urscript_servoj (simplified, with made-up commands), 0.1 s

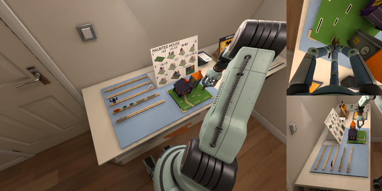R joints 56 42 86 10 48 -63, 302 -475 88, 1 1 -100, 100 0 1, 0, tips 0 -8 145, 5 4 145, -5 4 145. Torso joints 271. Base. Camera 37 177 709, 51 -26 -82, -45 -89 0
servoj([0.9808, 0.7355, 1.4957, 0.1764, 0.8462, -1.0959])
rq_move(255)
set_thumb([0.000, -0.008, 0.145])
set_index([0.005, 0.004, 0.145])
set_middle([-0.005, 0.004, 0.145])
set_torso([0.271])
set_base([0.000, 0.000, 0.0000])

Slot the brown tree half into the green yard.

servoj([0.9803, 0.7397, 1.4956, 0.1770, 0.8423, -1.0964])
rq_move(193)
set_thumb([0.000, 0.017, 0.127])
set_index([-0.026, -0.015, 0.115])
set_middle([0.025, -0.014, 0.116])
